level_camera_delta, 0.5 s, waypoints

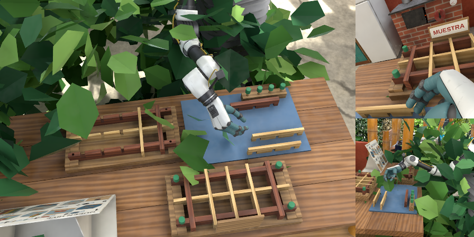R 188 1054 655, 81 58 -1, -4 4 -100, 19, tips 15 30 124, 23 64 125, 6 63 125, -10 40 66, -21 39 59. Base. Camera 1172, -3 84 54, 100 4 0

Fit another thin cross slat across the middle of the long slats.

R548501492496480497501t500500500i500500500m500500500r500500500l500500500 B500500500
